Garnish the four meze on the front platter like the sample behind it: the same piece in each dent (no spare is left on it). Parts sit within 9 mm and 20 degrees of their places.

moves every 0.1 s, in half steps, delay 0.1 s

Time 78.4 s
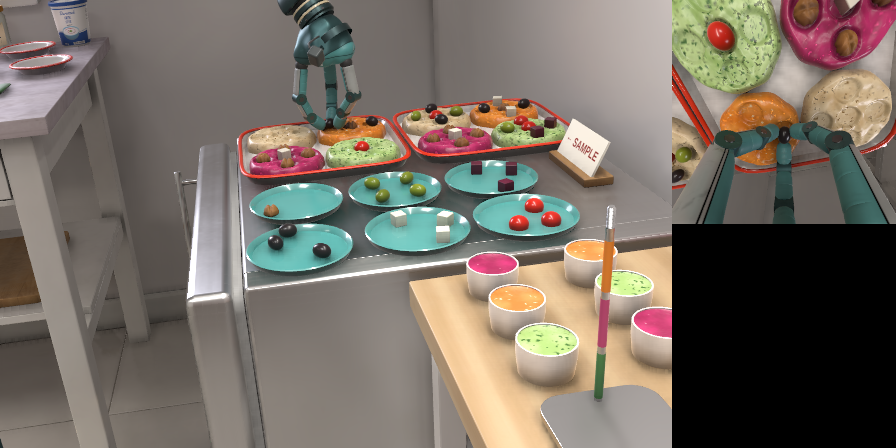C524 R490588551500600500419500558015t500484653i514508653m487508652e437512511

Rt500501499i499499499m501499499
R500502500t500499500i501500500m500500499
Rt500499500i501501500m499501500
R502498500t500498500i502501500m498501500
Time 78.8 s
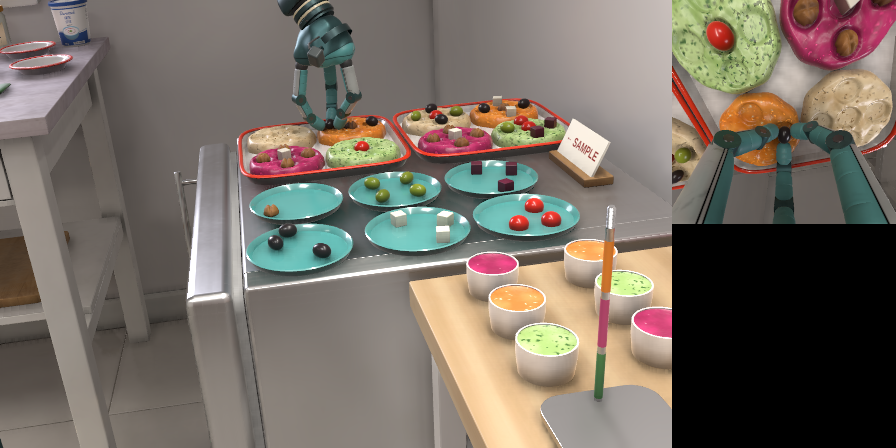C524 R490588551500600500419500558017t500483653i516509653m486508652e437512511

R502484500t500497500i502501500m497501500
R500470498t500497500i503502500m497502500
R503472484i501501500
R507482467498502500500m498501500
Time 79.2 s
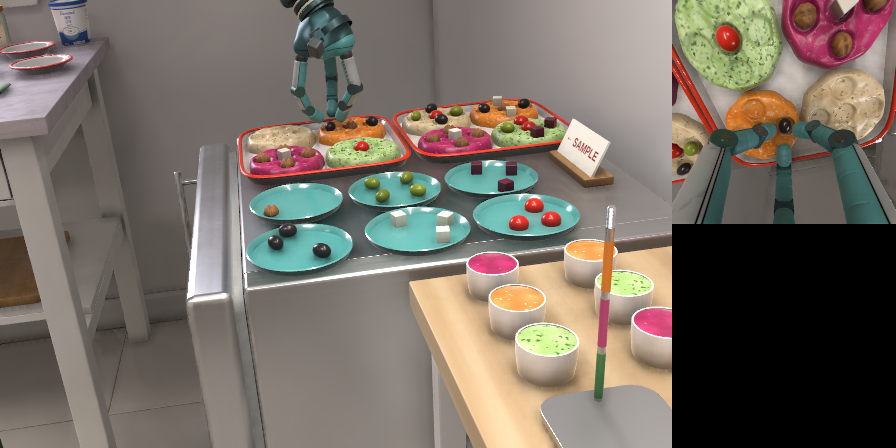C524 R490584550500600500419500558024t500480653i518511653m483510652e436516509

R513490443498506500500t500499500
R517494424500506500500
R522498407500508500500
R524498401500508500500
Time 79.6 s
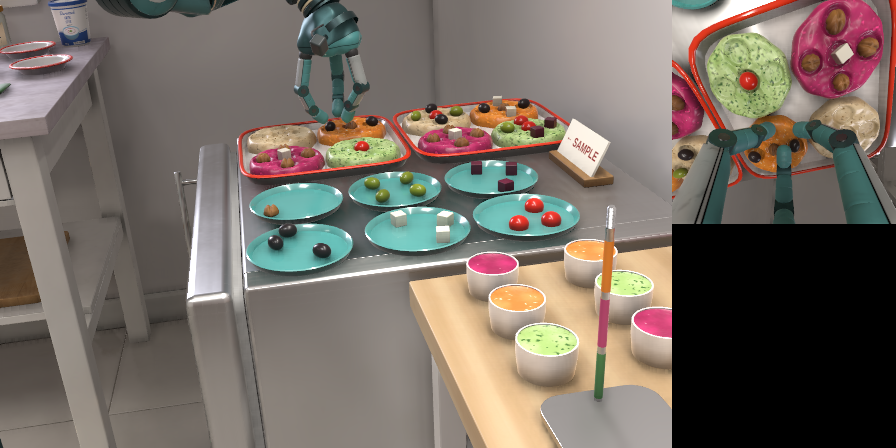C524 R494582535500600500421500562025t500479653i518510653m482510652e435528498

R526498399500508500500
R526500399500508500500
R524500399500510500500
R524500401498510500500
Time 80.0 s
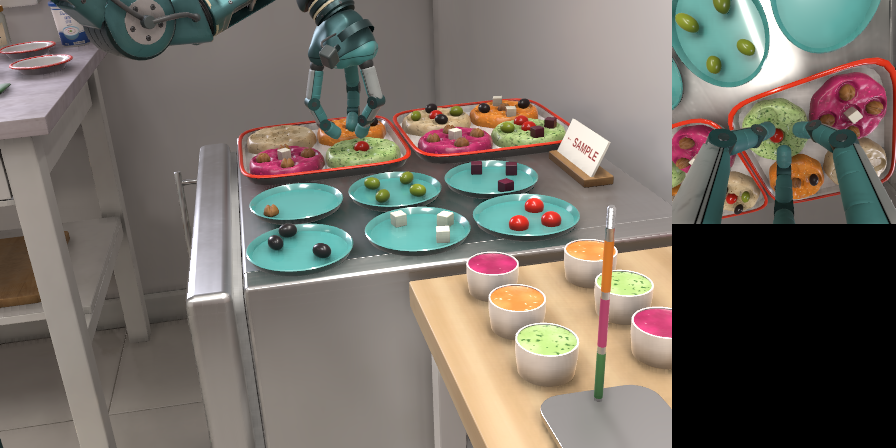C524 R499582514500600501425500567025t500479653i518510653m482510652e435536485

R526500401498508500500
R526500399500508500500
R526500399500510500500
R524500399498510500500
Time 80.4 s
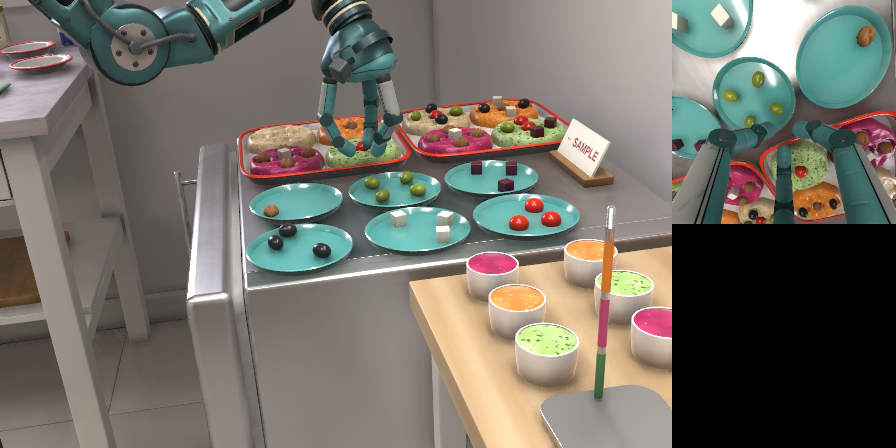C524 R504582493500600501430500571025t500479653i518510653m482510652e435540474

R524500399498508500500
R524502401500508500500
R522504409500508500500
R520506418498508500500
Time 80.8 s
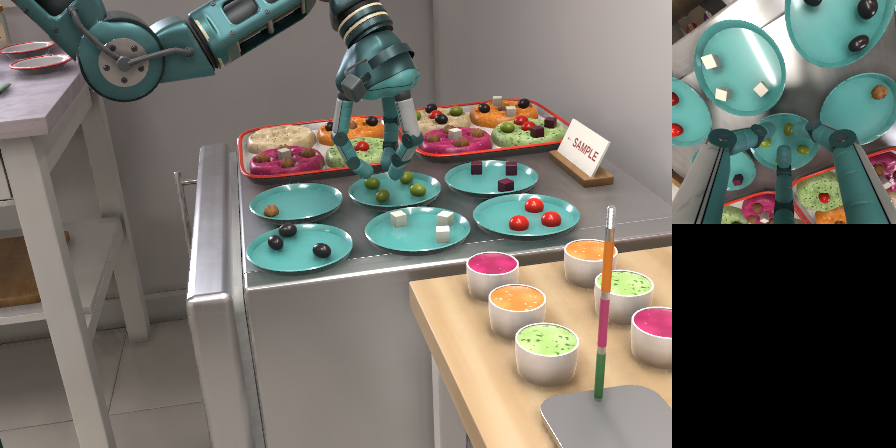C524 R509582472500600501434500576025t500479653i518510653m482510652e437541465

R516510440
R510510461500502500500
R503508482500502500500
hold
